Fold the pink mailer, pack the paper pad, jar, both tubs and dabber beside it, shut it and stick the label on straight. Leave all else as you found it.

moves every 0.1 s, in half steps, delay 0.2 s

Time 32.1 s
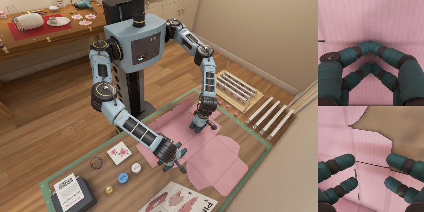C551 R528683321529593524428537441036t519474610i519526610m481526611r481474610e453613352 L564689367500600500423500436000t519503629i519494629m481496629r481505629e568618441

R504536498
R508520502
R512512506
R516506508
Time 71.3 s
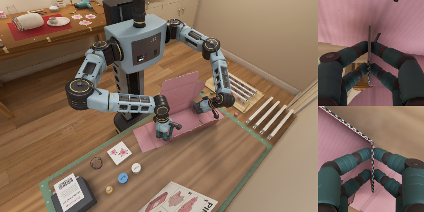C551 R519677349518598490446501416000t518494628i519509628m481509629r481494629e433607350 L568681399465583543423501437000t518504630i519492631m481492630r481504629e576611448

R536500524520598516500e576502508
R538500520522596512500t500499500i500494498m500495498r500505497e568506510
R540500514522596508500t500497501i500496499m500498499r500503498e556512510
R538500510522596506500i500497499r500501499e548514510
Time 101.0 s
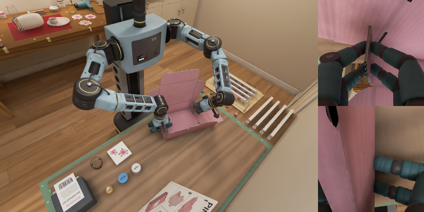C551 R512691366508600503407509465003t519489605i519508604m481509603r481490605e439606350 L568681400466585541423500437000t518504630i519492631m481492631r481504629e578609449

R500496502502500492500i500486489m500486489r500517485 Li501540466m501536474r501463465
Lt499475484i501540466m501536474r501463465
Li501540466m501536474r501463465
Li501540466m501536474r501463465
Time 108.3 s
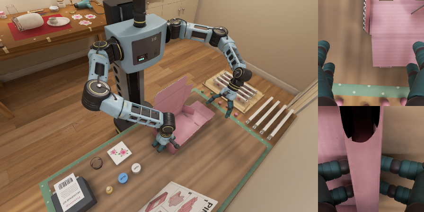C551 R516694343500600500426500432003t519490606i519509606m481509606r481490606e446608350 L595670392470591472433500574112t518566631i519434631m481434631r481566631e594608480

L490516496i500512500
L486528494t500489500i500511500m500511500r500488500
L482534492t500489500i500510500m500511500r500489500
L482536490t500489498i500511499m500511500r500489498
L482536490t500496500i500504500m500504500r500496500e494508482
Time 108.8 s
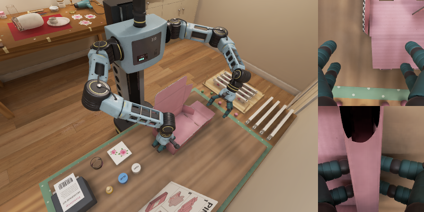C551 R516694343500600500426500432003t519490606i519509606m481509606r481490606e446608350 L594673391470591472433500574093t518554631i519445631m481445631r481554631e594609480

L468530478t500487500i500521499m500521499r500479499
L442520458t500498499i500504498m500504498r500498499
L422512466t500496499i500504500m500503500r500495499
L416504506t500504498i500495498m500495498r500506498
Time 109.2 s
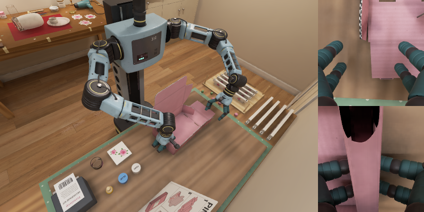C551 R516694343500600500426500432003t519490606i519509606m481509606r481490606e446607350 L591679389470591472433500574072t518544631i519456631m481455632r481543631e593611477

L418500540t500502499r500504499
L418498548
L418498528t500502502i500498502m500498501r500503502
L418498500e496492480
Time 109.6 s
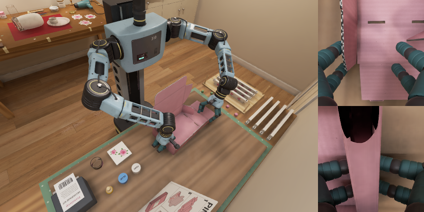C551 R516694343500600500426500432003t519489606i519508606m481509606r481490606e447607350 L578680387470591472433501574069t518542629i519458630m481458630r481541629e593611476

Ri500487486m500484483r500515487 L420498474t500511501i500492502m500491501r500509501e488490454
L426500458t500513500i500493501e482494442
L432500450t500519499i500490500m500489500r500511500e478498438
Ri500489488r500513488 L438500452t500523498i500490500m500488500r500512500e476502440
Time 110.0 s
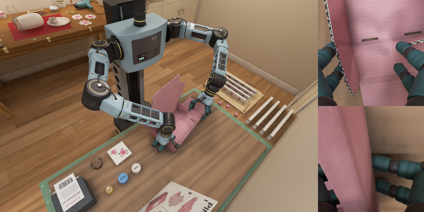C551 R516694343500600500428500431003t518487607i519506605m481511606r481492606e446608350 L565680388470591472432501574075t518543631i519451631m481455631r481545631e593609477

L448500460500500500500t500521497i500493500r500509500e478502450
L466498474t500520495i500495500m500493500r500507500e484504466
L480498488t500517494
Lt500515494
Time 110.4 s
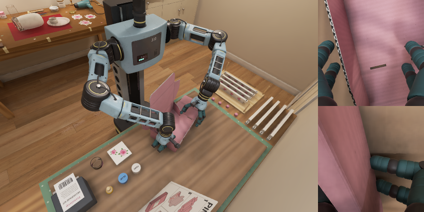C551 R516694343501600501429501430003t518486607i519505605m481512606r481493606e446608350 L555680380470591472432500573102t519558633i519440631m481441631r481559631e589609467

L512500514t500495501m500505500r500495500
L542500538t500489503i500501500r500495500
L570500566t500481503m500511500r500489500
L588500584t500484501m500505500r500495500
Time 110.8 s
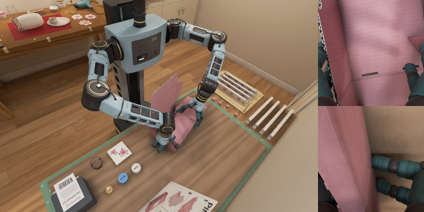C551 R516694343500600501428501431003t518487607i519506605m481511606r481492606e446608350 L553680379470591472432500573112t518572628i519436631m481439631r481561631e588609465

L576500576t500491501m500505500r500496500
L548500550t500495500m500503500r500497500
Lt500488501i500521504m500521501r500480501
Lt500475499i500542501m500540496r500461496
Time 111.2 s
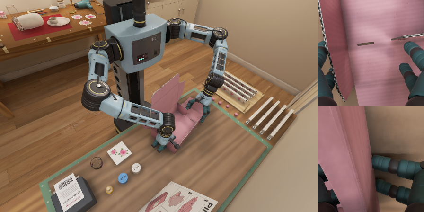C551 R516694343500600501427501431003t518487607i519506605m481511606r481492606e446608350 L565680391470591472432501574099t518552631i519437631m481447631r481553631e593609479

Lt500467496i500555495m500550489r500450489
Lt500510500i500500497m500486499r500514499
Ri500489489r500513487 Li500485496
Lt500523501i500475495
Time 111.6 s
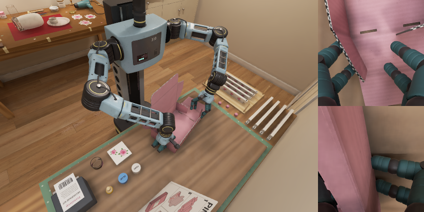C551 R516694343500600501428501431003t518487607i519506605m481511606r481492606e446608350 L568680393470591472432500573048t519529630i519464634m481481629r481520630e594609482

Li500484495
Li500490497r500506499
Li500500501
R498504500 Lt500499500i500511503m500504500r500496500
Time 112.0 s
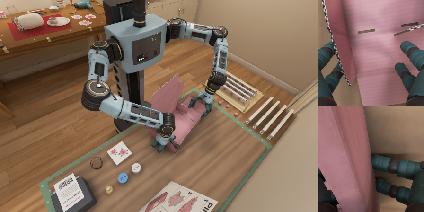C551 R516694343501600501428501431003t518487607i519506605m481511606r481492606e446608350 L568680393470591472432500574086t518549632i519447629m481452631r481548631e594609482

R498510500 Lt500488500i500527502m500520500r500480500
R498514500 L504500500500496500500t500476498i500543496m500538495r500462495
L514500500500488500500t500469496i500551489m500546489r500455489
L524500502500482500500t500508500i500494500m500487500r500513500
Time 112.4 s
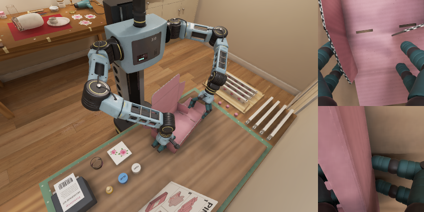C551 R516694343501600501427501432003t518487607i519506605m481511606r481492606e446608350 L568680393470591472432500574080t518547632i519450631m481456631r481545631e594609482

Rt500512492i500490490 L528500502500476500500i500478501r500528502
Rt500512491i500489489m500483487 L532500502500480500500t500518499i500474499m500470502r500530501
L534500504500486500500i500488498m500487498r500512498
L536500506i500500498r500502498
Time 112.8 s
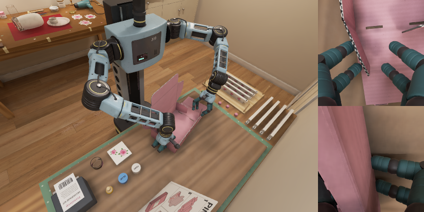C551 R516694343501600500428501431003t518487607i519506605m481511606r481492606e446608350 L571680393473591469426500567057t519538632i519465631m481470631r481532631e594609483

L536500510
L530502508
L518502504i500502500
L508500502
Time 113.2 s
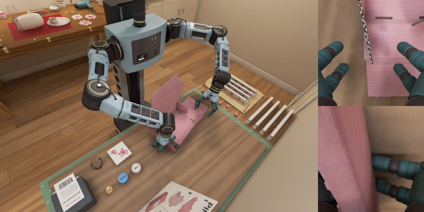C551 R516694343501600501428501431003t518487607i519506605m481511606r481492606e446608350 L577680395474591468422500562072t519543629i519455629m481457629r481543629e595609485

Le500494496
hold
hold
hold
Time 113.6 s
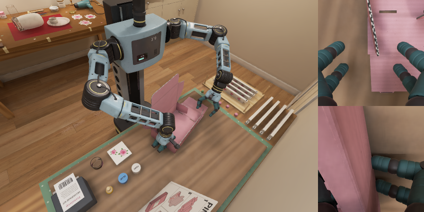C551 R516694343501600501428501431003t518487607i519506605m481511606r481492606e446608350 L580681395474591468422500563071t519543629i519456629m481457629r481543629e595609486

hold
L500500498
R498516502 L492500506
R498520500 L472500524
R498522500 L456500538
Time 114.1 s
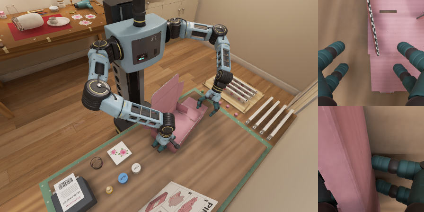C551 R516694343500600501428501431003t518487607i519506605m481511606r481492606e446608350 L580680395474591468422500563071t519543629i519457629m481457629r481543629e595609486

L448500540
L450500532
L450502522502500500500
L452502512
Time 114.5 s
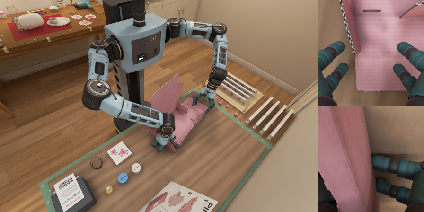C551 R516694343501600501428501431003t518487607i519506605m481511606r481492606e446608350 L573680401475591467422501562071t519543629i519457629m481457629r481543629e595608490

L450500500
L452500490t500501502i500500502m500499502r500501502
L452500478e496494466
L456500468t500503502i500497503m500496502r500504502e494492454
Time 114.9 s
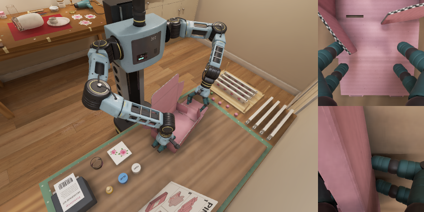C551 R516694343501600501428501431003t518487607i519506605m481511606r481492606e446608350 L565680403475591468422501562071t519544629i519456629m481457629r481543629e595608492

L456500458i500496502
L456500450t500509500i500489501m500491500r500509500
L454500440i500488500r500508500
L452500436t500511500i500485499m500490500r500510500
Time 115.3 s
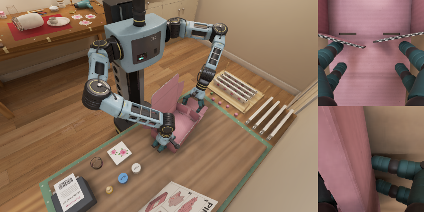C551 R516694343501600501428501431003t518487607i519506605m481511606r481492606e447608350 L557680398475591468422500562077t518547631i519453632m481453631r481547631e595607485

L454500436t500513499i500483497m500490500r500510500
L460500444t500512499i500485497m500491500r500509500
L474500462t501510499i500489497r500505500
L486500478t501506499
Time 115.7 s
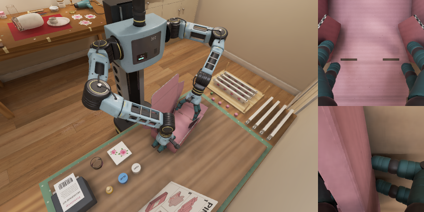C551 R516694343501600501428501431003t518487607i519506605m481511606r481492606e446608350 L550680388475592468422500562106t518560631i519438632m481441631r481558631e592607473

Lt501503499i500495498m500501500r500499500
Lt500494502i500508503m500511503r500489503
Lt500485503i500522505m500524504r500477504
L510502512t500474504i500539504m500539502r500461502
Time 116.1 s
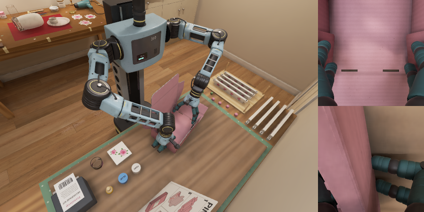C551 R516694343501600501428501431003t518487607i519506605m481511606r481492606e447608350 L547680384475591468422500562112t519564632i519436632m481439631r481561631e590608468

L534502542t500467501i500551497m500549494r500451494
L558500572t500472497i500543491m500541490r500459490
Re508508500 L574500594t500477492i500532485m500529485r500471485e530492608
L566502588t500490494i500512490m500507494r500493494
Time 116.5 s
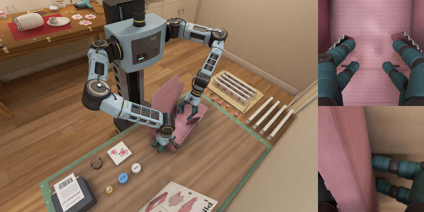C551 R516694343501600501428501431003t518487607i519506605m481511606r481492606e447608350 L550680388475591468422501562038t519533635i519478635m481481633r481519633e591608471

L542502556t500528499i500456502m500456504r500544504
L518502526m500456505
hold
hold
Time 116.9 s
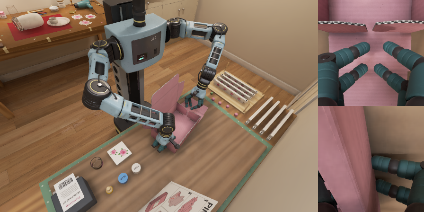C551 R516694343501600501427501431003t518487607i519506605m481511606r481492606e447608350 L560680401475591467422501562038t519533631i519479631m481477631r481523631e595607487

hold
R500502498500500500500
hold
hold
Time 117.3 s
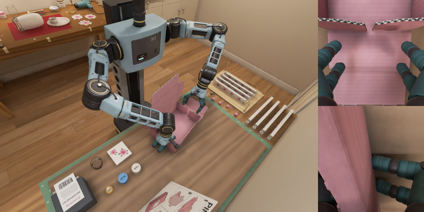C551 R516694343501600501428501431003t518487607i519506605m481511606r481492606e447608350 L560680401475591468422500562083t519550631i519451631m481451631r481549632e595607488

hold
R498502502
R498504502
R496514504498506500500 L498500500
R494522504498508502500 L498498500
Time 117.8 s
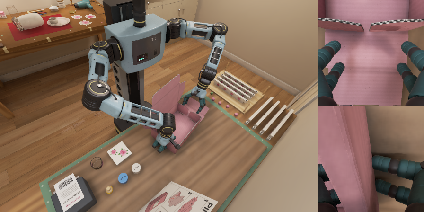C551 R517694342501600501428501431003t518487607i519506605m481511606r481492606e446608350 L560681401475591468422500562083t519550631i519450631m481450631r481550631e595607488

R494524504 L498498500500498500500
R494524504
R494524504498504500500
hold
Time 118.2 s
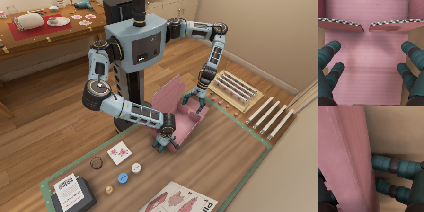C551 R517694342500600501427501432003t518487607i519506605m481511606r481492606e447608350 L560680401475591468422500562083t519550631i519450631m481450631r481550631e595607488

hold
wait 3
L500502496
hold
hold
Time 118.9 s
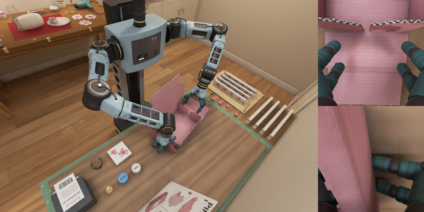C551 R517694342500600501427501432003t518487607i519506605m481511606r481492606e447608350 L560680401475591468421500562083t519550631i519450631m481450631r481550631e595607488

hold
L504498504498498502500t500498500i500501500m500502500
R494520504 L538486528486488508500t500494500i500505500m500505500r500496500
R494518504 L578476556474474514500m500505500
R494518504502504498500 L610468580464464520500t500495499i500505500m500505499
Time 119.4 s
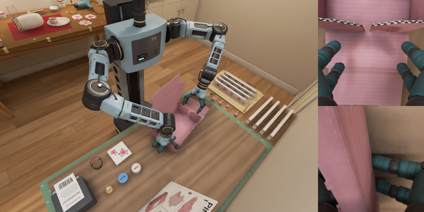C551 R517694342500600501427501432003t518487607i519506605m481511606r481492606e447608350 L560681401475591468421500561083t519549631i519450631m481450631r481550631e595607488

R494518504506504494500 L620470588462460522500i500504498m500503498r500496498
R494518504510504490500 L608486582464464520500t500497499i500504500m500505500r500496500
R494518502512504488500 L588504570470468516500t500492499i500512500m500512501r500488500
R494518502514504488500 L558510546480480510500t500501500i500500499m500500499r500499499
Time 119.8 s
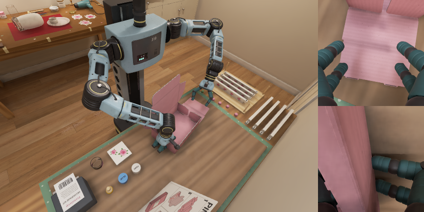C551 R517694343502600502427503432003t518488607i519506605m481511606r481492606e446609350 L576676412474581448412501547071t519543630i519456631m481456630r481546631e593610513

R494518502514504488500 Lt500503500m500497499
hold
L500502500
hold
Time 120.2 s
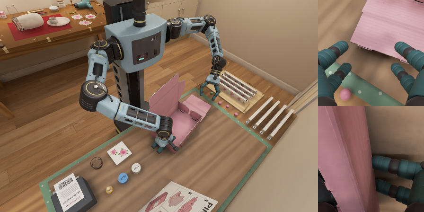C551 R517694343508599509427512433003t518487607i519506605m481511606r481492606e443610350 L587676421476571433406500534065t519541630i519460630m481460630r481541630e587611528

hold
hold
L500508494
L500518488
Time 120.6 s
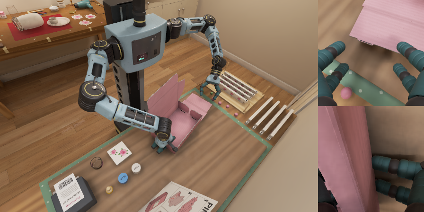C551 R517694343509599511427514433003t518487607i519506605m481511606r481492606e442611350 L588676421476571433406500534070t519543630i519457629m481457629r481543630e587611528

L494528482500502500500
L486532478
R496518504496504502500 L478528472
R496518504492504506500 L474520468t500501502i500499502m500499502r500501502
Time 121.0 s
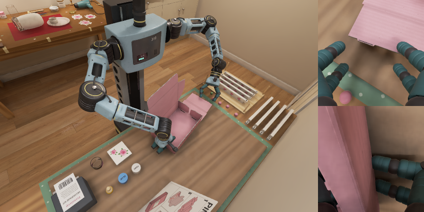C551 R517694343509599511427514433003t518487607i519506605m481511606r481492606e442611350 L587680419476571433406500534070t519543630i519457629m481457629r481543630e588612526

R494518504490502510500 L476508472
R494518502488502510500 L480494478t500501501r500501501e508494482
R494518502488502510500 L480462476502502500500e508482486
R494518502488504510500 L474430468504504498500r500502500
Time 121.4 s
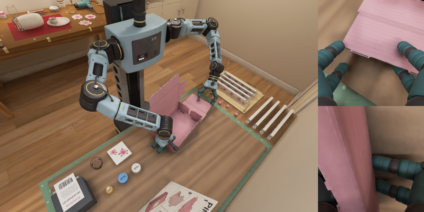C551 R517694343505600507427508432003t518488607i519506605m481511606r481492606e443610350 L584683415476571434406500535073t519544631i519455631m481456631r481543631e590613521

R494518502492504506500 L464410456510512496500
L456406446514518494500i500501500r500502500
L446412436518524492500r500502500
L438420428520528490500r500502500
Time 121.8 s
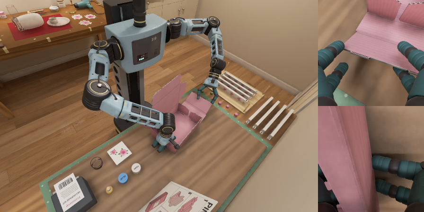C551 R516694343500600500426501432003t518487607i519506605m481511606r481492606e446609350 L580672410474573437408501538073t519544631i519455631m481456631r481543631e591610518

L430432420520530488500
L424446414520530488500
L422460412518528488500r500502500
L422474412514524490500e483468364
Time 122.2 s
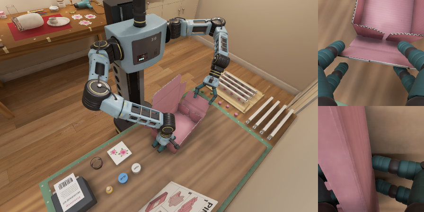C551 R516694343500600501426501432003t518487607i519506605m481511606r481492606e446609350 L570659398469581450415500553072t519544631i519456631m481456631r481544631e595604503

L428488420508516492500
L438500432504508494500
L450512446504502496500
L460522458504500494500
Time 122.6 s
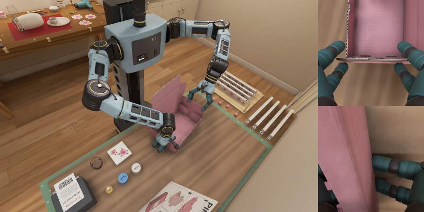C551 R516694343501600501426501432003t518487607i519506605m481511606r481492606e446608350 L558655383468587461423500564072t519544631i519456631m481456631r481545631e593599480

L468530466508498484500
L474534472514496474500r500499500
L478540476524494460500
L480544480532494450500
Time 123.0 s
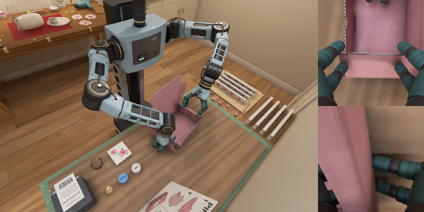C551 R516694343500600501426501432003t518487607i519506605m481511606r481492606e446608350 L552659376473590465423502564072t519544631i519456631m481456631r481545631e589598469

L482544484536494446500r500499500
L486540486534496448500
L492528492524498464500r500499500
L496516496512498480500
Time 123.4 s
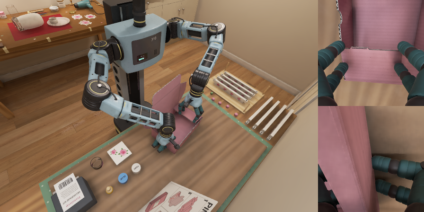C551 R516694343500600501426501432003t518487607i519506605m481511606r481492606e446608350 L549665374495598480423509563072t519544631i519456631m481456631r481545631e579593453

Lr500498500
hold
hold
L506500500496482494500
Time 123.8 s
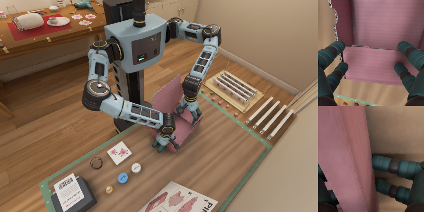C551 R516694343500600501426501432003t518487607i519506605m481511606r481492606e446608350 L548669373510599491424514564072t519544631i519456631m481456631r481545631e571593445

L512498502494462490500e490482498
L518498512494432488500r500497501e486478496
L524500520496408490500e486480496
L524500530498392494500
